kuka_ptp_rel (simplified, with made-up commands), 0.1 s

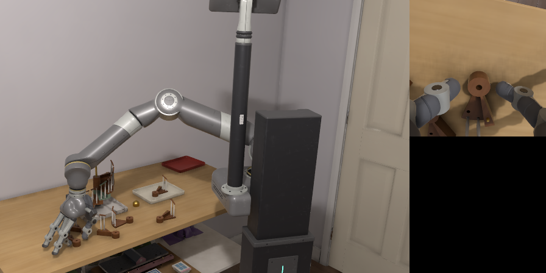R joints -64 64 32 72 -56 60 -34, 154 684 32, 4 5 -100, -55 83 2, 45, tips 0 -35 175, 30 107 170, 0 34 178, -30 109 169. Torso joints 793. Base. Camera -1366 643 873, 92 -26 -29, -26 -96 4

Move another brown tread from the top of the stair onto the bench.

PTP_REL {A1 1.05, A2 -2.28, A3 1.27, A4 2.29, A5 -0.85, A6 0.45, A7 -0.08}
GRIP(54.1)
SET_thumb({thumb_x 0.0, thumb_y 3.0, thumb_z 0.3})
SET_index({index_x 0.0, index_y 4.7, index_z -3.8})
SET_ring({ring_x 0.0, ring_y 3.6, ring_z -3.2})
